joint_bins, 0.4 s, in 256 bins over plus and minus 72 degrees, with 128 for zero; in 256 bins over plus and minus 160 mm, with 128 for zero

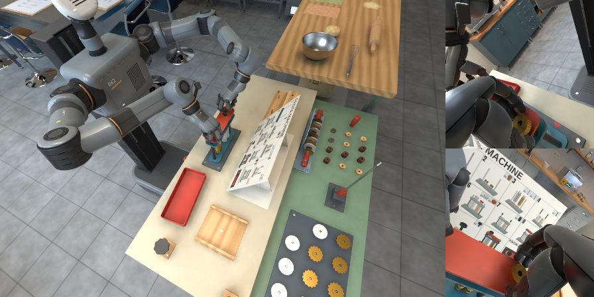R joints 96 60 -87 126 62 -81 101, 545 -52 212, -1 -1 -100, 98 -18 0, 36, tips 17 20 124, 26 73 125, 6 73 125, -13 40 67. L joints 80 61 -63 92 129 -84 -68, 544 115 213, 0 1 -100, 45 89 1, 36, tips 17 -20 124, 26 -73 125, 6 -73 125, -13 -40 66. Torso joints 609. Base. Camera 816 -445 857, -27 46 -85, 90 43 -5

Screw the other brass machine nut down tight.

121 146 132 127 149 180 38 97 128 128 128 128 128 128 128 128 128 128 128 128 127 154 119 166 98 177 209 96 128 128 128 128 128 128 128 128 128 128 128 128 129 128 128 128
